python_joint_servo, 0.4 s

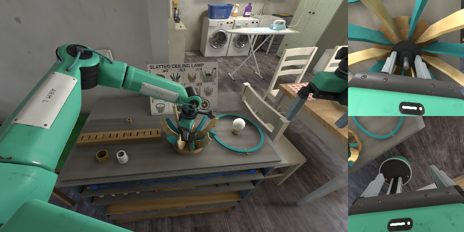R joints 122 56 -101 112 -68 98 -124, 499 -280 338, 0 0 -100, 0 -100 0, 110. L joints 102 20 -119 93 -79 65 146, 595 65 70, -1 0 -100, -98 20 1, 44. Torso joints 666. Base. Head 14 42. Camera 137 19 603, 72 18 -67, 24 -97 0
right.servo_j([2.128, 0.983, -1.760, 1.963, -1.183, 1.710, -2.163])
right.gripper.move(0.110)
left.servo_j([1.776, 0.351, -2.078, 1.622, -1.374, 1.131, 2.550])
left.gripper.move(0.044)
torso.move(0.666)
base.move(0.000, 0.000, 0.000)
head.move(0.246, 0.737)

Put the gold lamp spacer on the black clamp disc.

right.servo_j([2.129, 0.983, -1.760, 1.964, -1.183, 1.710, -2.162])
left.servo_j([1.850, 0.404, -2.024, 1.652, -1.319, 1.222, 2.375])
